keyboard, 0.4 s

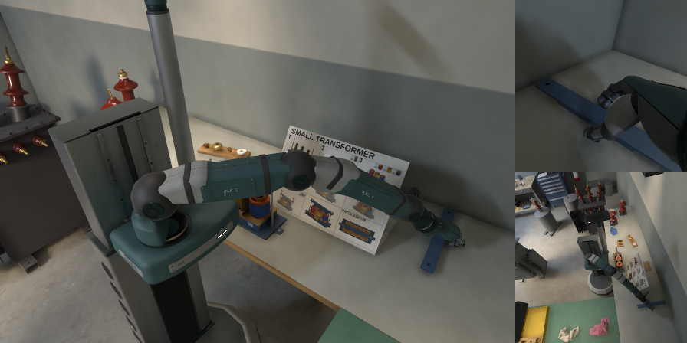R 545 794 750, 23 87 45, 89 0 -46, 58, tips 15 10 124, 21 84 126, 4 82 125. Base. Camera 814, -2 57 82, 100 4 0

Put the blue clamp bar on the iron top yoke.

> f1 x5 thumb 0 5 0 index 0 -5 0 middle 0 -5 0
